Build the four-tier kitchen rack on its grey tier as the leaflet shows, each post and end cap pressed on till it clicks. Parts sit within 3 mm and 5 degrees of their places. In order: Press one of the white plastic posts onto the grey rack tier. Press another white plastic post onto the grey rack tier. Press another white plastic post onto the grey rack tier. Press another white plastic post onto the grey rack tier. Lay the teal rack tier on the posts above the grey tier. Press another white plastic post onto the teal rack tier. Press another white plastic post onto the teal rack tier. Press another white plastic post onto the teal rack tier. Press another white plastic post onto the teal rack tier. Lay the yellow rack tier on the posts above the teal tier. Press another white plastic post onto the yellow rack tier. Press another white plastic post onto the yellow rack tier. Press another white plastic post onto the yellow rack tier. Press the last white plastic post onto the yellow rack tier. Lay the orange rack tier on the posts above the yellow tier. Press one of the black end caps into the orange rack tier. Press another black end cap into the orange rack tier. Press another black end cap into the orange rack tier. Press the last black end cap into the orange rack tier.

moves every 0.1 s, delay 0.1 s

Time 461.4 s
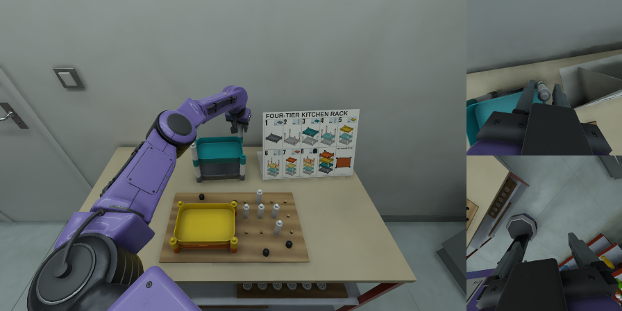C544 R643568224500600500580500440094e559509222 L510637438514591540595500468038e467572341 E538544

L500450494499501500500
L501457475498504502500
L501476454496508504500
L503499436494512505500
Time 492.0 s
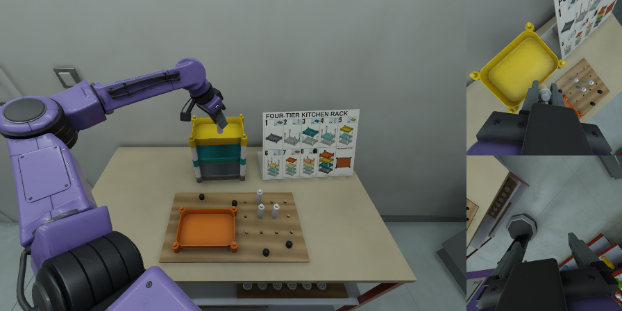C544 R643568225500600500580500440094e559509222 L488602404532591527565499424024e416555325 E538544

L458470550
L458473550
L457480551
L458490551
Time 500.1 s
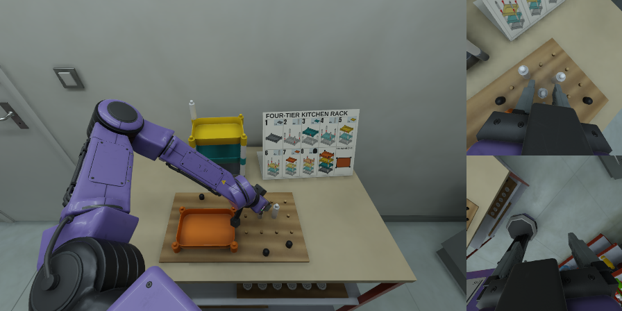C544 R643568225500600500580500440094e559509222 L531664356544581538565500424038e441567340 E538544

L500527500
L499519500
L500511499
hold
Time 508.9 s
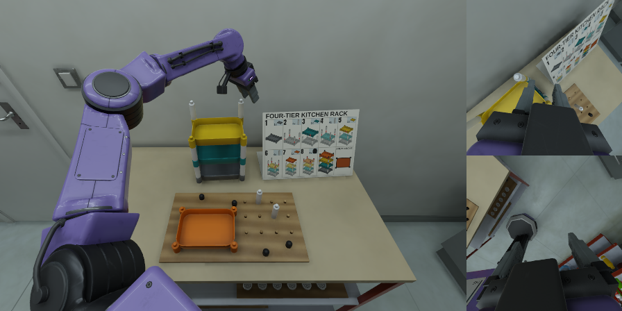C544 R643568225500600500580500440094e559509222 L520595416535588531566500425038e446548336 E538544

L519547448491501509500
L518548448491501509500
L517547447491501509500
L517547447492500510500
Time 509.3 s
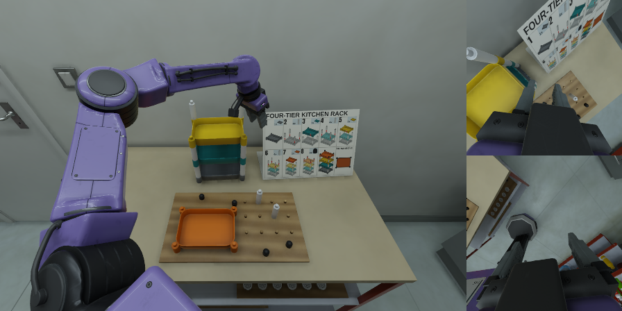C544 R643568225500600500580500440094e559509222 L526610399526594522565500424038e447547335 E538544

L517546448492500510500e521500502
L517546448492500510500e524502503
L517545449492500509500
L518545448492500508500
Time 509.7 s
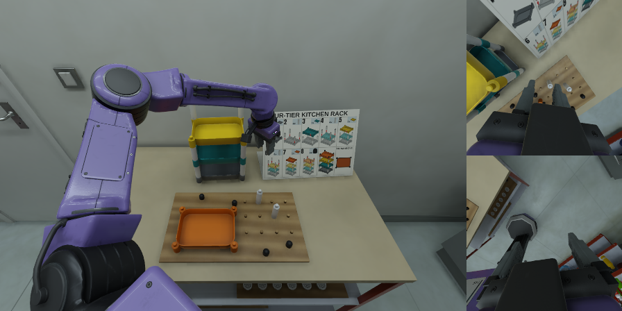C544 R643568225500600500580500440094e559509222 L532626381514598513566501424038e455547336 E538544

L518545449492500508500
L517545449493500508500
L516546452494500507500e534513501
L515546457494500506500
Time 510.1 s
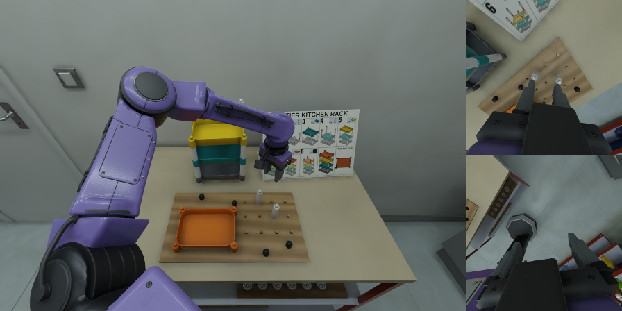C544 R643568225500600500580500440094e559509222 L538642364505600505566501425038e467549336 E538544

L511540469
L507530481497500502500
L503517492
hold
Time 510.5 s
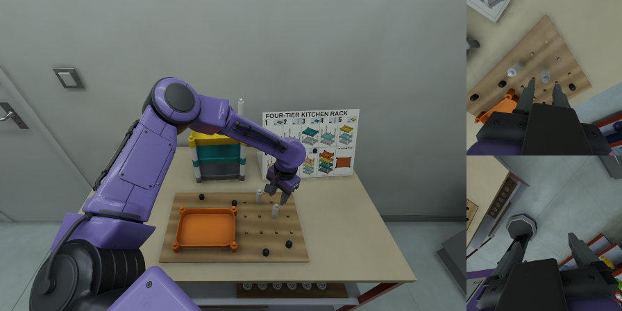C544 R643568225500600500580500440094e559509222 L542654354500600500566500425038e474554336 E538544

hold
hold
hold
L500506500
L499514500
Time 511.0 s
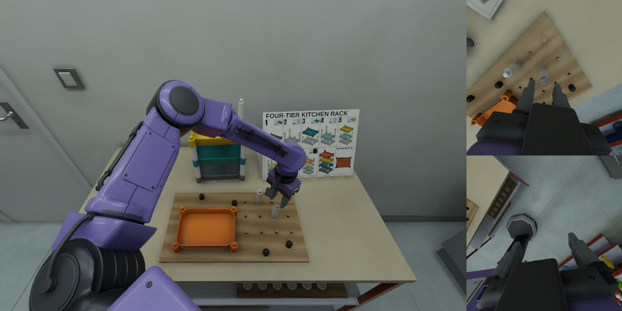C544 R643568225500600500580500440094e559509222 L542655354500600500566500425038e475554337 E538544

L499525500
L499532500e507518503
L499535500e510521503
L499534500e508522503
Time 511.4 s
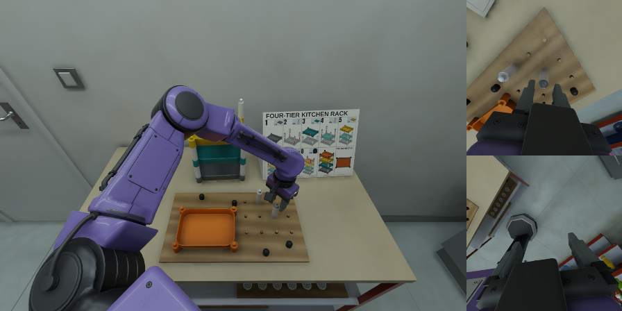C544 R643568225500600500580500440094e559509222 L542665354500600499566500425038e477559338 E538544

L500528499e507516501
L500520500e505513501
L500511500e503506500
Le500502500
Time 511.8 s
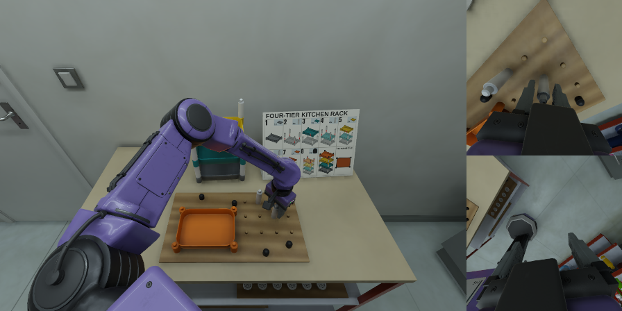C544 R643568224500600500580500440094e559509222 L542673354500600499566500425038e479564338 E538544

hold
L499500499501500500462
hold
L500500500
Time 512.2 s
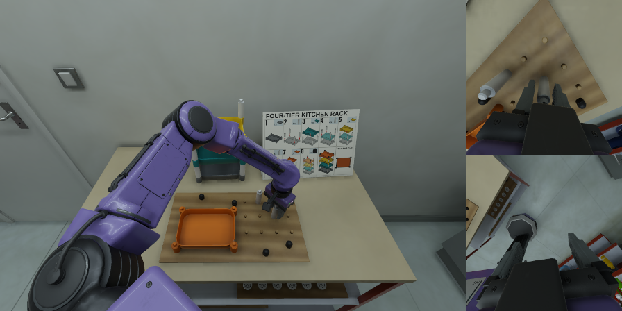C544 R643568225500600500580500440094e559509222 L542673354500600500566500425021e480564338 E538544

hold
hold
hold
L500493500
L499485500
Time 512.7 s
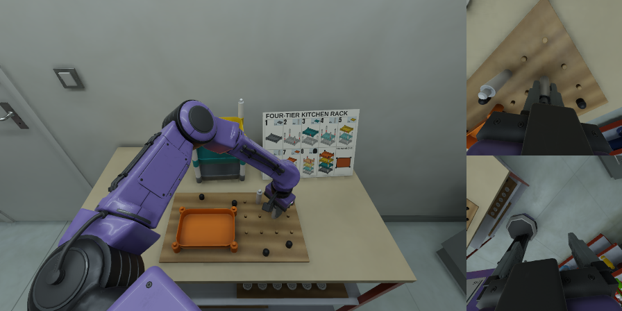C544 R643568225500600500580500440094e559509222 L542673354500600500566500425021e480564338 E538544

L496469502
L490457505e478477501
L480448511
L470446517
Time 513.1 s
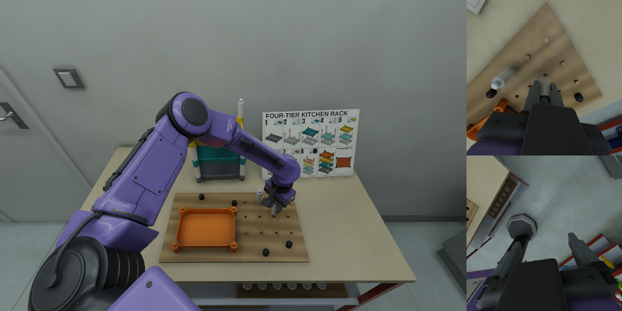C544 R643568225500600500580500440094e559509222 L540663355501600501566500425021e473556338 E538544

L461448522
L456452526
L453456527e449485496
L451459529e448490494
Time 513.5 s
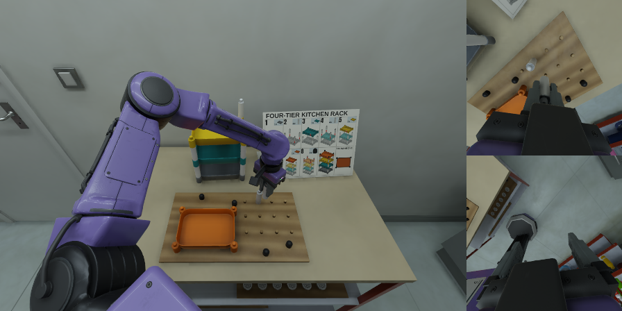C544 R643568225500600500580500440094e559509222 L528646362501600501566500425021e457548336 E538544

L449461529e449495493
L448462530e452496490
L447462530e456499489
L447462530e460501489
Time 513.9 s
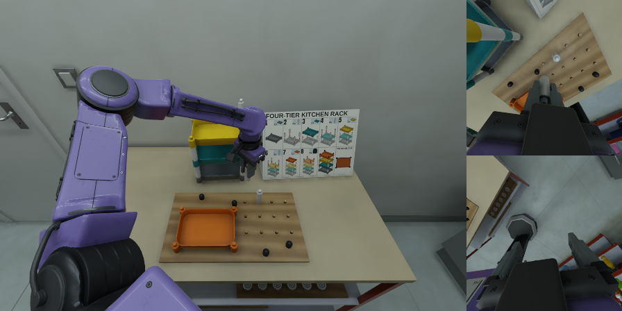C544 R643568224500600500580500440094e559509222 L511632372501600501566500425021e440547333 E538544

L447462530e463503488
L448463531e468503489
L448463531e472504489
L447463531
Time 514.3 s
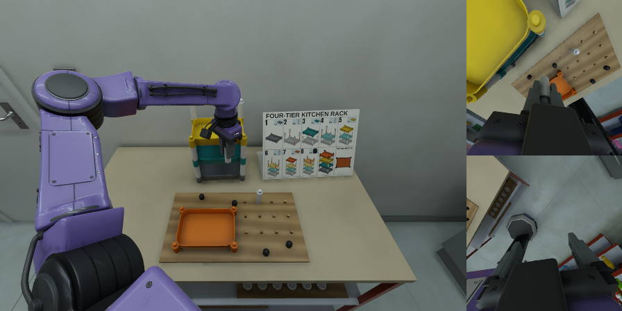C544 R643568225500600500580500440094e559509222 L491618383501600501566500425021e427548329 E538544

L446464531
L446464531
L447467531
L449472529e493504498
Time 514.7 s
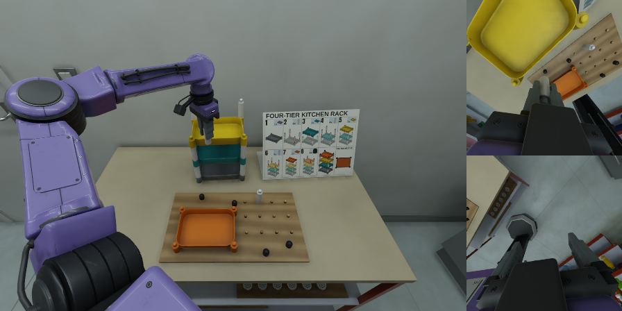C544 R643568225500600500580500440094e559509222 L473606393501600500566500425021e422549326 E538544

L462488522
L477503513
L491510506
L497507502
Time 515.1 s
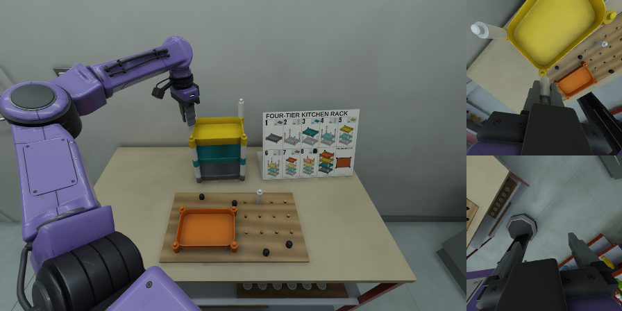C544 R643568224500600500580500440094e559509222 L463604399500600500566500425021e420551326 E538544

hold
hold
hold
L500506499
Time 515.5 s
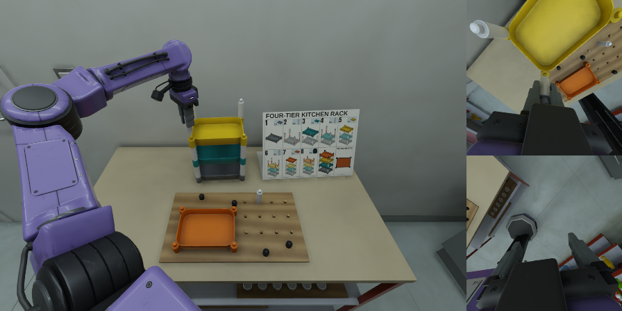C544 R643568225500600500580500440094e559509222 L463605399500600500566500425021e420551326 E538544

L501512498
L501518498
L501518498
L500518499
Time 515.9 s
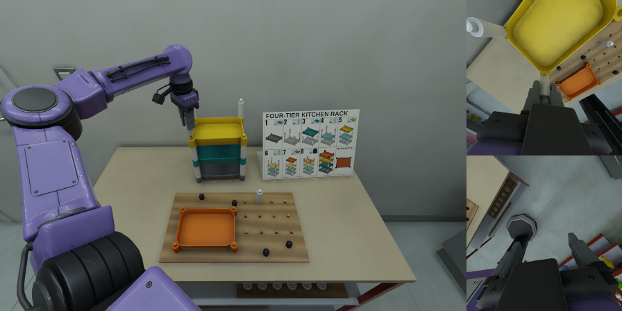C544 R643568225500600500580500440094e559509222 L463609398500600500566500425021e419552326 E538544

L500516500
L500515501
L500513501
L500511501
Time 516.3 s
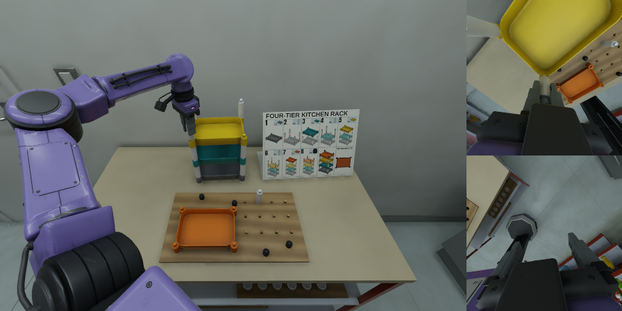C544 R643568225500600500580500440094e559509222 L463613399500600501566501425021e419554327 E538544

hold
hold
hold
L499510502
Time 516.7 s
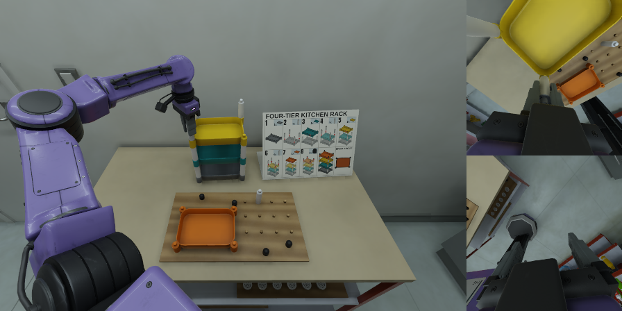C544 R643568225500600500580500440094e559509223 L463614399500600501566501425021e419554328 E538544

hold
L499504501
L500499500
L500497500
hold
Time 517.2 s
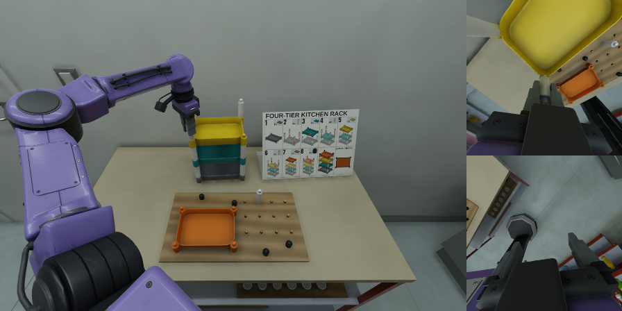C544 R643568224500600500580500440094e559509222 L463613398500600500566500425021e419553326 E538544

hold
hold
hold
hold
